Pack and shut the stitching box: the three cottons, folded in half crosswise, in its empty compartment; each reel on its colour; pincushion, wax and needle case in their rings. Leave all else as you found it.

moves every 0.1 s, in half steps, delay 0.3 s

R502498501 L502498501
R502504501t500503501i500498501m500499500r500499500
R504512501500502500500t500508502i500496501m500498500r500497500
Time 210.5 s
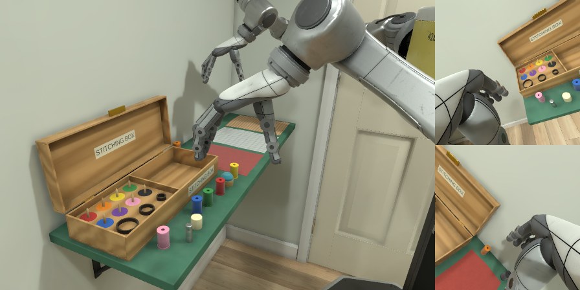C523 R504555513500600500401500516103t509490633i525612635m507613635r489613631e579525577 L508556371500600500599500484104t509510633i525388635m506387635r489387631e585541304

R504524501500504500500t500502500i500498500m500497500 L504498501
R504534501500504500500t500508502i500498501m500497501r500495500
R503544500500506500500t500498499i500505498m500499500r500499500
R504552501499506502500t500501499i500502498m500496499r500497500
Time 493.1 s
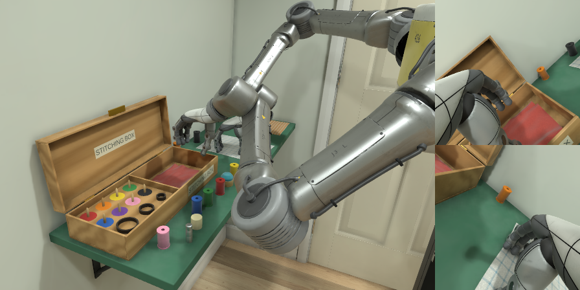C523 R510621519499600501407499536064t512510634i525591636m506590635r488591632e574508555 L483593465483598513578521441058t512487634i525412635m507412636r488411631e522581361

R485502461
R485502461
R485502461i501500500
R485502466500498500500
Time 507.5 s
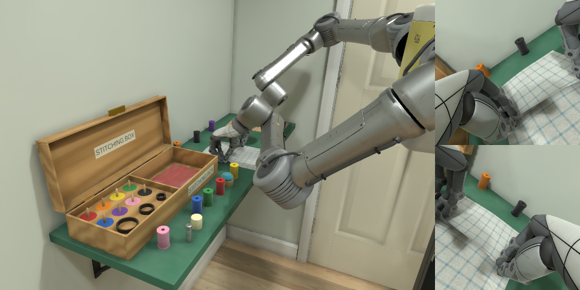C523 R523621538495600494405497532000t517544636i526554636m507560636r489552632e605516571 L506622504501600508589503455000t518453632i525439635m507440633r489442632e536585401

Rt502519492i496487495m500495498 Lt500492497
Rt502518493 Lt500492497
Rt502517493 Lt500492497
R501498496t502518493 L502498497t500492497
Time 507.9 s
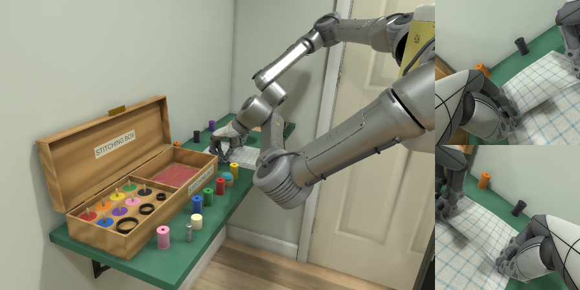C523 R523621538495600494405497532000t518548634i526556636m506555634r489552632e605516571 L506622505501600508589503455000t518453632i525439635m507440633r489442632e536585401

R502500494t502518493i496487495 Lt500492497
Rt502518493 L502496497t500492497
Rt502518493 Lt500492497
Rt502518493 L501498498t500492497
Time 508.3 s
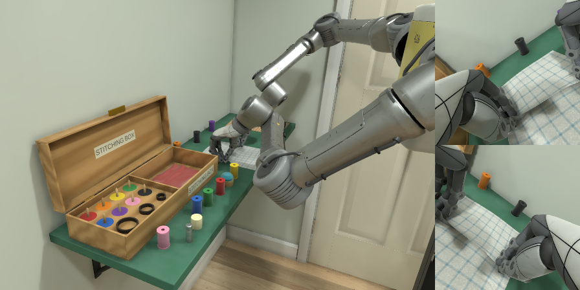C523 R523621538495600494405497532000t518548634i526555636m506555634r489552632e605516571 L506622504501600508589503455000t518453632i525439635m507440633r489442632e536585401

Rt502517493 Lt500492497r500501500
Rt502517493 Lt500492497
R502494497498500499500t501510496i497493497m499500500r500502500 L502494497500502497500t500492497
R502490497t500503499i497497499m500500501r500503500 L502492497496502495500t500492497
R502488497500502497500t499494500i499503500m500504502r500508500 L502492497496502495500t499496499i499506499m500500501r500498500
R502488497t500498500i500505501m501501501r500503500 L502492497498502493500t499505501i499500500m500497501r500494500
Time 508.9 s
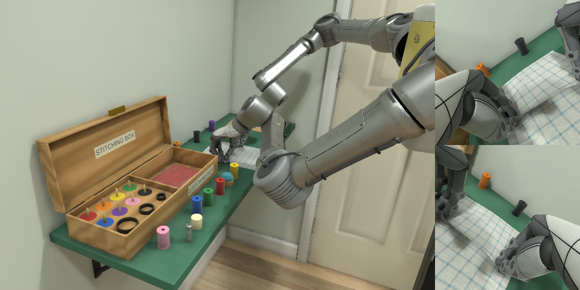C523 R523621538495600494405497532000t518548634i527554636m506555634r489552632e605516571 L506621504501600508589503455000t518453632i525439635m507441633r489443632e536585401

R502488497500502497500t500497499i500504499m500504500r500505500 L502492497498502493500t498510502i500497500m500496501r500493500
R501490496t500501500i500503500m500501500r500501500 L502492497496502495500t498509502i500497500
R501492496500502500500t500497499i500505499m500504500r500504500 L502494497t499507502i501496501m500497501r500496500
R501496498t500498500i500503500m500501500r500501500 L502496497t499505501i500497501m500497501r500497500
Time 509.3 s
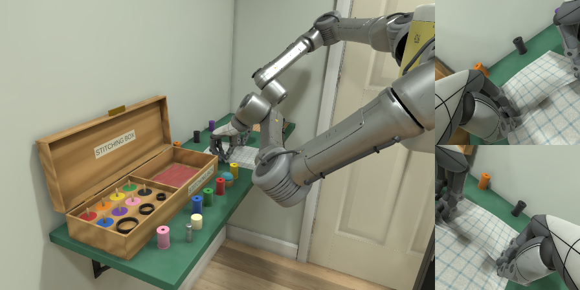C523 R523619537496600493406499533000t517543635i525555636m506557635r489558632e605514571 L507620504506600506589497454000t518456632i524439635m507439634r489439631e535584402

R501498498500500503500t499495500i500505500m500504500r500504500 L504498495t499505500i500497500m500497500r500497500
R501498498t500498500i500502500m500502500r500502500 L505500496t499504500i500499500m500499500r500499500
Rt499495500i500505500m500505500r500505500 L505500496502500501500t499505500i500498500m500498500r500498500
R501498498502500501500t500498500i500502500m500502500r500502500 Lt500502500i500498500m500498500r500498500
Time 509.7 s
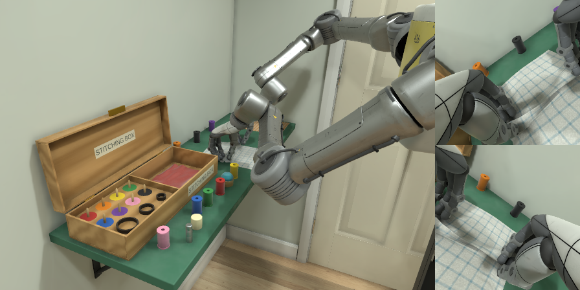C523 R523619537497600493406499534003t517541634i525560635m506560635r489561631e606514571 L507619504508600504588495453013t516464634i525435636m507434635r489434631e534583402

Rt499496500i500505500m500504500r500504500 L504498495i500497500m500497500r500497500
R503498500500500503500t500498500i500502500m500502500r500502500
Rt499495500i500505500m500504500r500505500 L504500495t500502500i500497500m500497500r500497500
R501498498502500501500t499493500i500507500m500507500r500507500 L504500495500500503500r500498500
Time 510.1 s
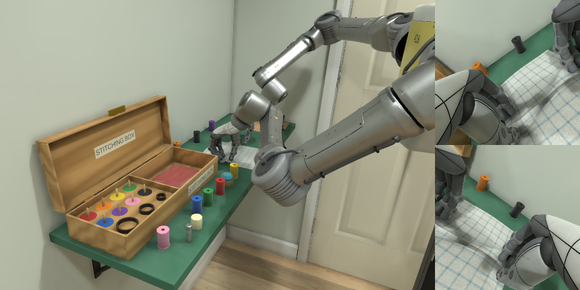C523 R523618537495600493406498534011t516537634i525564635m506565635r489565631e606514571 L508620504507600505588496453020t515468634i525432635m507432635r488431631e535584401

R500502497503500502500t499491500i500509500m500509500r500509500 L504500495504500505500
R502504497t499494500r500506500 L502502497505500506500
R502506497500500503500 L502502497504500508500
R501506498 L504502498506500509500
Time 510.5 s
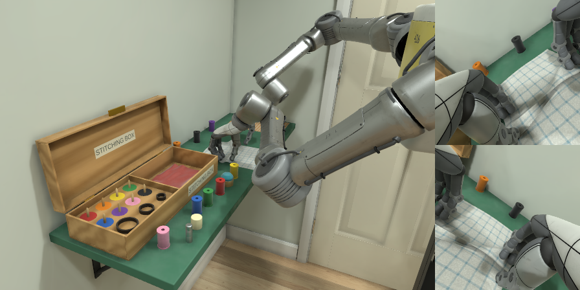C523 R523619538494600494406496534025t515530634i525572635m506572635r489572631e606515571 L508620503506600505588497453024t515470634i525429635m507429635r488428631e535585400

R502506497500500503500 L504502498506500509500
R502506497 L504502498504500508500
R502502497502500501500 L502500497
hold
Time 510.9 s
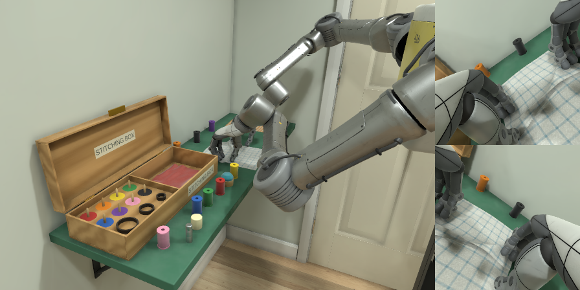C523 R523620538492600494406495534034t514526634i525576635m506576635r489577631e607517571 L508621503500600509588504453025t515470634i525429635m507429635r488428632e536587398

hold
hold
R500494497502500497500 L501492498496502499500
R500488497505498494500t500499500 L503486500492502497500t500502500i500499500m500499500r500499500
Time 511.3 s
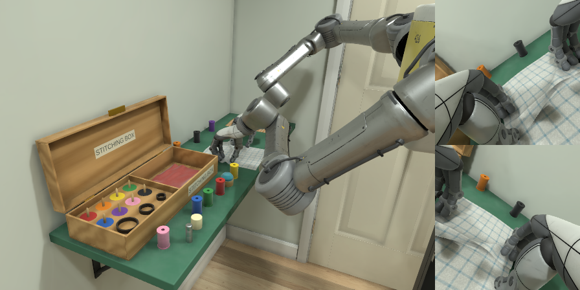C523 R523621537492600495406494534034t514526634i525576635m506576635r489577631e607517571 L508621503497599510588507453025t515470634i525429635m507429635r488428632e537587398

R498484496504498491500 L503482500491502496500
R498484496503498492500t500498500i500501500m500501500r500501500 L504482498491502498500i500498500m500498500r500498500
R497488498t500498500i500502500m500502500r500503500 L504486498t500502500i500497500m500497500r500497500
R498494499501500498500r500502500 L505494496498500499500i500498500m500498500r500498500
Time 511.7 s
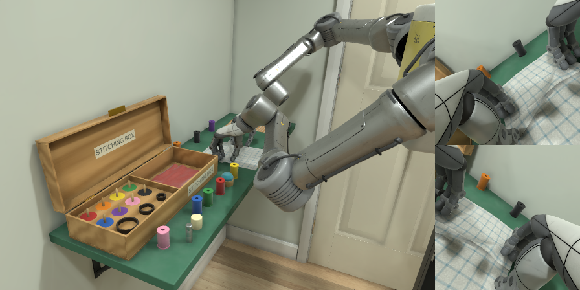C523 R523619537496600497406497533035t514525634i525576635m506576635r489577631e605515571 L509619503500600506588503452027t515471634i525428635m507428635r488428632e536585400

R497498500t499497500i500504500m500503500r500503500 L505498496t499504500i500496500m500497500r500496500
R496498499t500499500i500502500m500501500r500501500 L505500496t500502500i500499500m500499500r500499500
R497498498t499496500i500504500m500504500r500504500 L505500496t499505500i500496500m500496500r500496500
R497498498t500499500i500501500m500502500r500501500 L505500496t500502500i500499500m500498500r500499500
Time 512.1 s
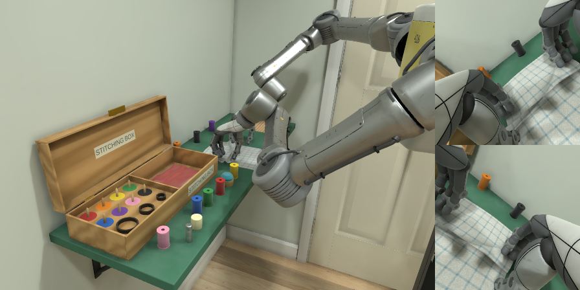C523 R522618538498600498406498533039t514523634i525579635m506579635r489579632e604514570 L510617503500600503587501452032t515473634i525425635m507425635r488424632e535584401

R497498498t499496500i500504500m500504500r500504500 L507500498t499504500i500496500m500495500r500496500
R497498498t500499500i500501500m500501500r500501500 Lt500501500i500499500m500499500r500499500
R496498499t499496500i500504500m500504500r500504500 L505498496t499504500i500496500m500496500r500496500
Rt499496500i500504500m500504500r500504500 L505500496t499505500i500495500m500496500r500495500
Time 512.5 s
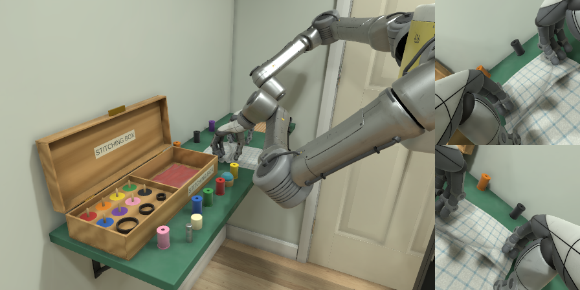C523 R521618538498600498405498533046t514520634i525582635m506582635r488582632e603514570 L510618503500600503588501452039t514477634i525422635m507421635r488421632e536585401

R498502499 L504504498
R501506498 L503506500
R501510498 L501508498
R502510497 L501510496e496496499
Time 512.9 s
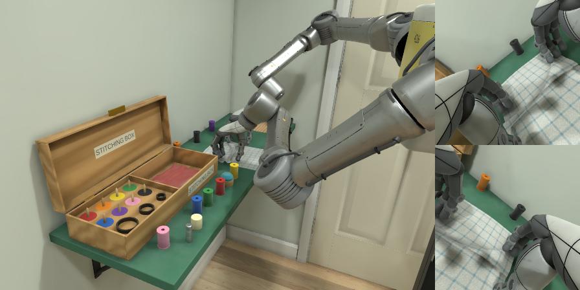C523 R520619538498600498405498533055t513516634i525587635m507587635r488587631e602514570 L511619503500600503587501452049t513482634i525416636m507416635r488416632e536585401

R501510496 L501510496
R500508497 L501508498500500500500
R501504498 L501504498
hold
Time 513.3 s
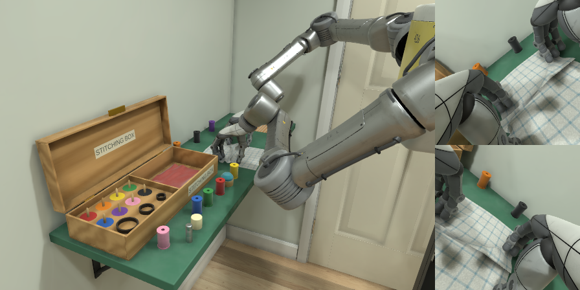C523 R520621538498600498406499533055t513515634i525587635m507587635r488587631e602516570 L511621503500600503587501452051t513483634i525416635m507416635r488415632e536585400

hold
Lm499499500
Rt500498500i500501500m500501500r500501500 Lt500501500i500499500m499498500r500499500
R500502497t500497500i500502500m500502500r500502500 L500502500t500502500i500498500m499497500r500498500
R498502499500500500500i500501500r500501500 L497502500
R496502499t499495500i500503500m500504500r500503500 L497502500t499505500i500497500m500495500r500497500
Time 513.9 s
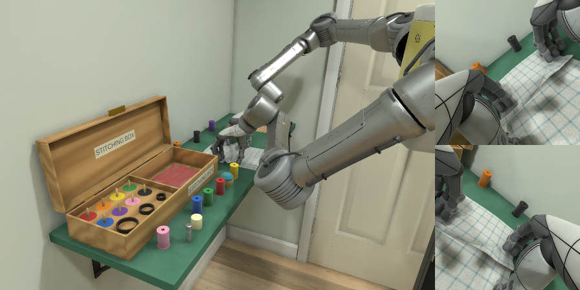C523 R520621538498600498405499533056t513515634i525587635m507587635r488588631e601516570 L511621503500600503587501451051t513483634i525415635m506415635r488415632e536585401

Rt499496500i500501500m500503500r500501500 L497502500t499503500i500499500m501496500r500499500
R497502498t499494500i500505500m500507501r500504500 L497502500t499506500i500496500m501493500r500496500
R497502498t499496500i500502500m500505501r500501500 L497502500t499504501i500498500m500496501r500498500
R496502499t499493500i499506500m500509501r500504500 L497502500t499507500i500496500m500493500r500496500
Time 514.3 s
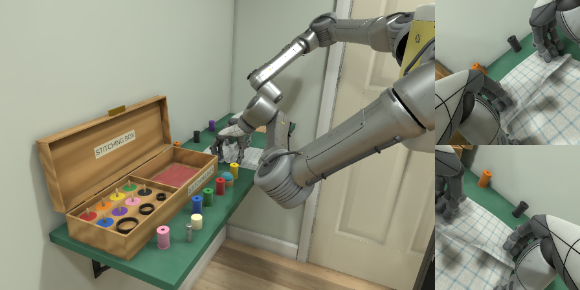C523 R520621538498600498405499533061t512512634i525590635m507589635r488590631e601516569 L511621503500600503587501451057t513486634i525413635m506412635r488412632e536585401

Rt499495500i499503500m500507501r500501500 L497502500t499505500i500498500m500496500r500498500
R497504498t499492499i500506500m500510500r500504500 L497502500t499508500i500495500m500493500r500495500
R497504498i500503500r500502500 L499502502i500498500m500496500r500498500
R498504499t499491499i500504500m500512500r500505500 L499502502t499509499i500495500m500493500r500495500
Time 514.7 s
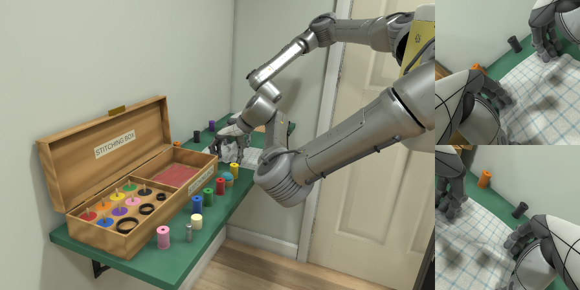C523 R519621538498600498405499533069t512508634i524594635m506593635r488593632e600516569 L510621504501600503587501452066t512490634i525409636m506406635r488408632e536584402

R497502500 L497502500t499508499i500497500
R496502499t499492499i500505499m500512500r500505500 L497502500t498510499i500495500m500494500r501495500
R496502499t499496500i501505500 L497502500t499505500i500497500
Rt500502501 L497502500t500498501
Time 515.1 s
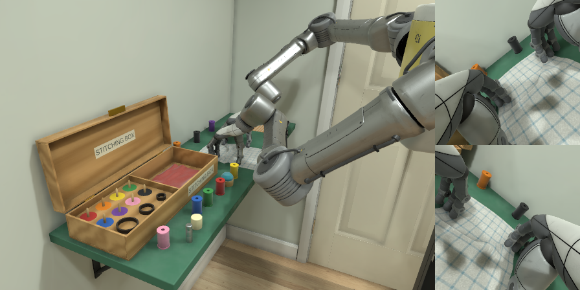C523 R518622538498600498405499533081t510501633i524598636m506599635r488598632e600517569 L509622505500600503587501452078t511498634i525404636m506402635r488403632e536584402

Rt501504501m500506501 Lm500498501r500501500
Rt500508501i500496500m500500501r500497500 Lt501489501i499504500m500503501r500504500
Rt501514502i499492501m500495501r500495500 Lt501483501i499508501m500505501r500506500
Rt501519501i499489501m500493500 Lt501481500i499509500m500506500
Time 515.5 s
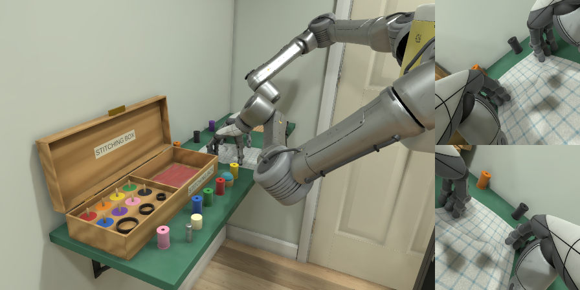C523 R517622538498600498406499533090t510498633i525603635m506605635r488601632e599517569 L509622505500600503587501452085t510502634i525401636m506400635r489400632e536584403

Rt500517500 Lt500484500i500506500m500506500r500503500
Rt500514500i500495500m500495500 Lt500489500m500506500r500504500
Rt500509499i500497499m500496500r500496500 Lt500493500i500502500m500506500r500506500
Rt500506499r500495500 Lt500495500i500501500r500506500
